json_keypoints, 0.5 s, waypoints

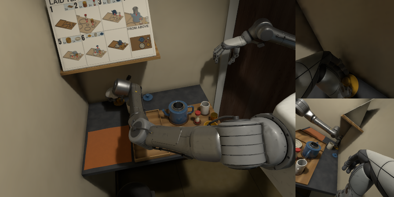R 673 -93 1112, 10 22 -97, 39 89 24, 55, tips 13 15 134, 25 86 135, 7 87 136, -11 87 131. L 827 500 914, 27 -21 -94, -61 -80 0, 32, tips 15 -27 134, 25 -75 135, 7 -75 135, -11 -44 72. Base. Camera -146 487 1744, 73 -13 -67, -27 -96 -11
{"right": {"points": [661.6, -119.6, 1228.1, 658.7, -126.4, 1102.5, 687.6, -59.4, 1120.8], "thumb": [12.7, 15.1, 134.3], "index": [24.9, 86.4, 135.4], "middle": [6.5, 86.6, 135.5], "ring": [-11.4, 87.4, 130.9]}, "left": {"points": [795.0, 524.9, 1026.9, 811.6, 479.1, 914.1, 843.1, 520.4, 914.0], "thumb": [14.7, -26.7, 134.0], "index": [25.3, -75.1, 135.1], "middle": [6.7, -74.7, 135.2], "ring": [-10.7, -43.6, 71.5]}, "base": [0.0, 0.0, 0.000]}

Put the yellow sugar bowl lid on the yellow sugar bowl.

{"right": {"points": [662.5, -119.6, 1227.7, 659.5, -126.2, 1102.2, 688.4, -59.4, 1120.4], "thumb": [12.3, 15.4, 134.2], "index": [24.9, 85.6, 134.7], "middle": [5.8, 86.8, 135.5], "ring": [-11.4, 87.2, 130.9]}, "left": {"points": [795.6, 524.1, 1025.5, 815.5, 482.7, 912.8, 840.3, 515.3, 912.6], "thumb": [16.1, -33.3, 134.0], "index": [25.3, -70.2, 135.2], "middle": [6.6, -67.6, 135.1], "ring": [-10.7, -44.3, 71.5]}, "base": [0.0, 0.1, 0.000]}
